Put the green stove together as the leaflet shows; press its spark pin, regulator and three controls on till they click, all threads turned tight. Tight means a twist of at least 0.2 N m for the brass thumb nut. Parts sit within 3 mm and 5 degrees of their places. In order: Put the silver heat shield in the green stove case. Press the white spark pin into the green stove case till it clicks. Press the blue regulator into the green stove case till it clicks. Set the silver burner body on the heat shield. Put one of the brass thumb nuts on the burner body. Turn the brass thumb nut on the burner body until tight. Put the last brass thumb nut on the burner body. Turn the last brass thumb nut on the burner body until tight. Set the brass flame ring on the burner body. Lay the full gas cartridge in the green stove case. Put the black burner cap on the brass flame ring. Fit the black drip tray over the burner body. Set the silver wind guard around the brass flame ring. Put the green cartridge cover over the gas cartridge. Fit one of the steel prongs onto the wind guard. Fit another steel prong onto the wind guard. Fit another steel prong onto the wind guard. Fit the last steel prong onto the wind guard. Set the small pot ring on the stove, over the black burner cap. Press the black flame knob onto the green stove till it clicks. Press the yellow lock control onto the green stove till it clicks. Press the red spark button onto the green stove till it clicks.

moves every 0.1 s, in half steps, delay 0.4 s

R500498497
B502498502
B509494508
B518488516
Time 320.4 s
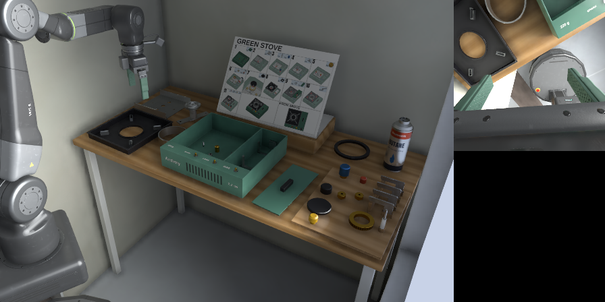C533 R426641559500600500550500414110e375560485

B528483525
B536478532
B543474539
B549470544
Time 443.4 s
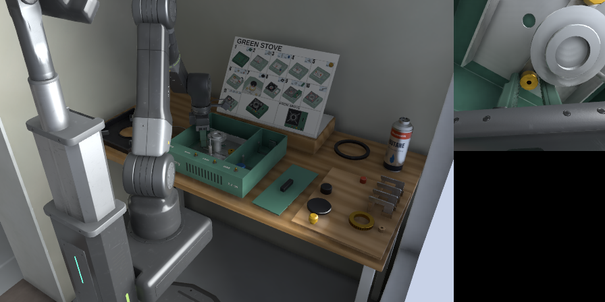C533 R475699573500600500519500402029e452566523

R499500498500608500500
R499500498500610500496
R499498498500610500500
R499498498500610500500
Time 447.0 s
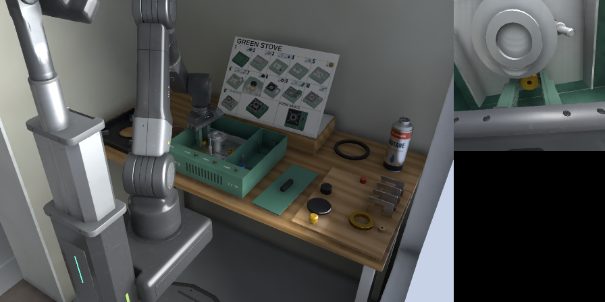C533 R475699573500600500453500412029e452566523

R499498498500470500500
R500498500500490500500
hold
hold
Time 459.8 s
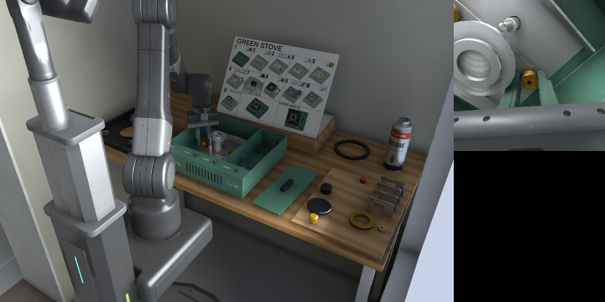C533 R475700573500600500402500481028e452566523

R501500497500390500500
R499498498500390500500
R499498498500392500500
R500498500500398500492
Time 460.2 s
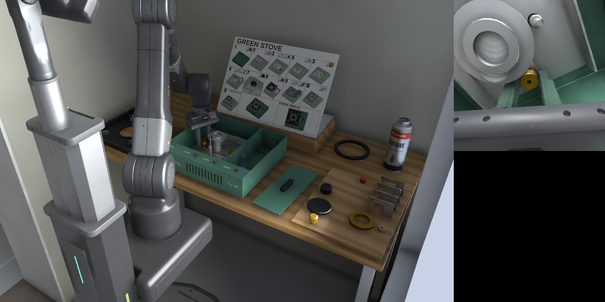C533 R475700573500600500429500430029e452566524

R502500499500432500500
R501500497500468500500
hold
R499498498
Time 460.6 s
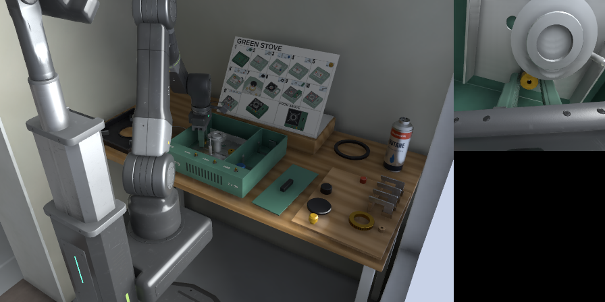C533 R475700573500600500500500400029e452566524

hold
R499498498500500500496
hold
hold
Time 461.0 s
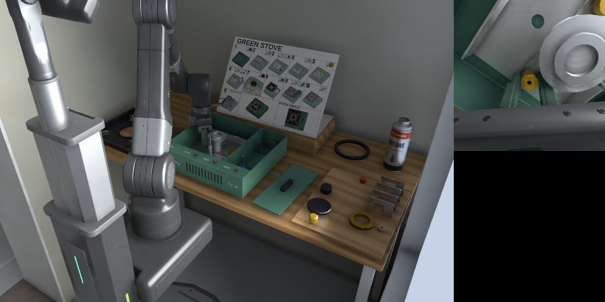C533 R475700573500600500523500403024e452566524

R499498498500544500500
R499498498500590500500
R499498498500608500500
R499498498500608500500
R499498498500610500500
R499498498500610500500
R499498498500610500500
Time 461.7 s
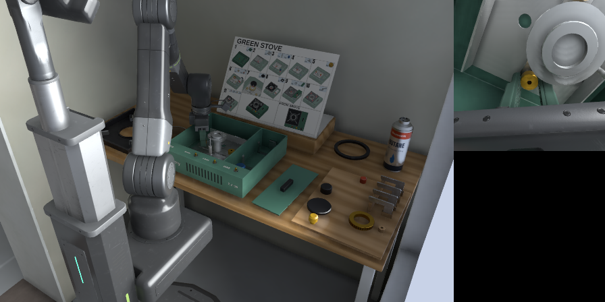C533 R475700573500600500482500402024e452566524

R499498498500602500510
R499498498500568500505
R500498500500524500500
R500498500500466500500
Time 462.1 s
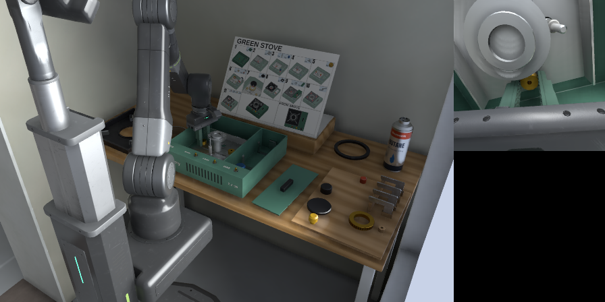C533 R475700572500600500417500445024e452566524

R499498498500418500500
R499500498500394500500
R501500497500390500500
R501498497500390500500
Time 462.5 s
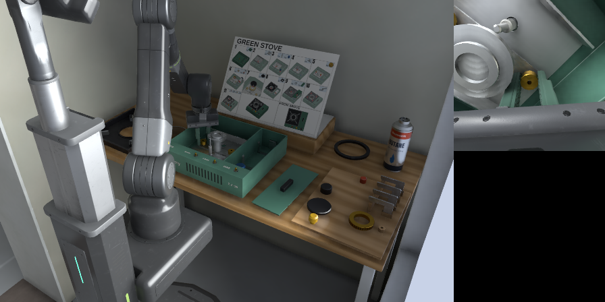C533 R475700573500600500402500478029e452566524

R501498497500390500500
R499498498500390500500
R500500500500398500492
R500500500500432500500
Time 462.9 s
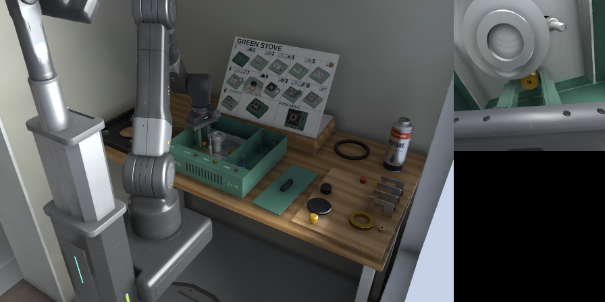C533 R475700573500600500444500417029e452566524

R501500497500476500500
R501498497500536500500
R499498498500584500500
R500498500500604500500
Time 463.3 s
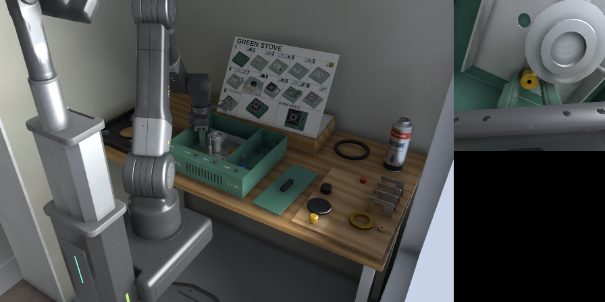C533 R475700573500600500516500401029e452566524

R499498498500608500500
R499498498500610500496
R499498498500610500500
R501498497500610500500
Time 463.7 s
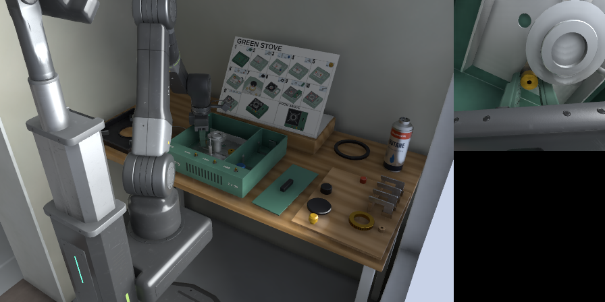C533 R475700573500600500482500402024e452566524

R501498497500602500510
R499498498500568500505
R499498498500524500500
R499498498500466500500
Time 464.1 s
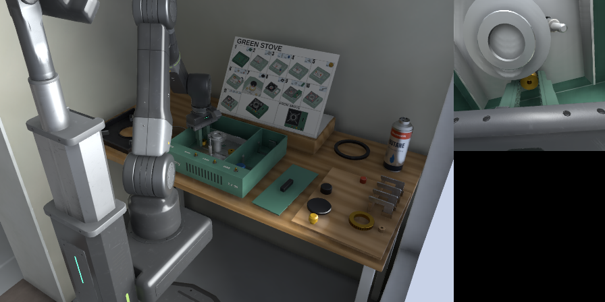C533 R475700573500600500417500444024e452566524

R502498499500418500500
R502498499500394500500
R501500497500390500500
R499500498500390500500
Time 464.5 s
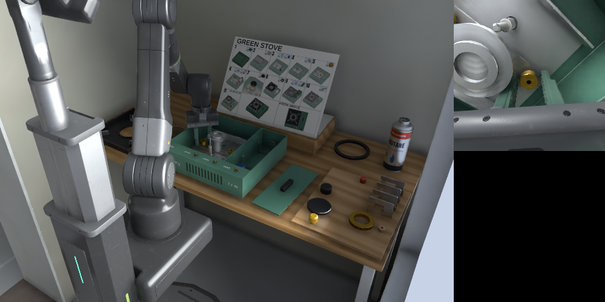C533 R475700573500600500402500478034e452566524

R499498498501390502500
R499498498501392502500
R501500497500398500492
R502500499500432500500
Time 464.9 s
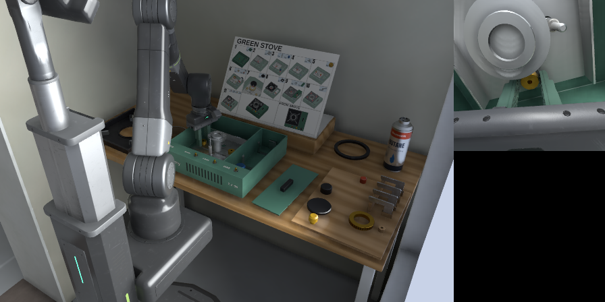C533 R475700573500600500444500417029e452566524

R500498500500476500500
R499498498500536500500
R499498498500582500500
R499498498500606500500
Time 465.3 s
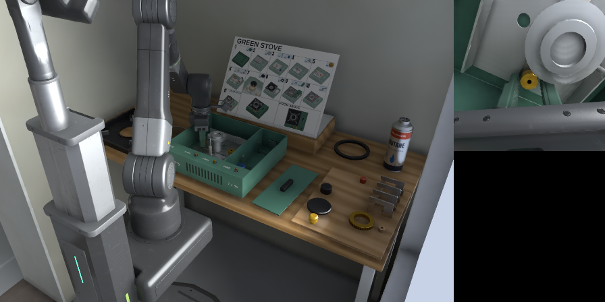C533 R475700572500600500516500401029e452566524

R499498498500610500496
R499498498500610500500
R499498498500610500500
R499498498500610500500
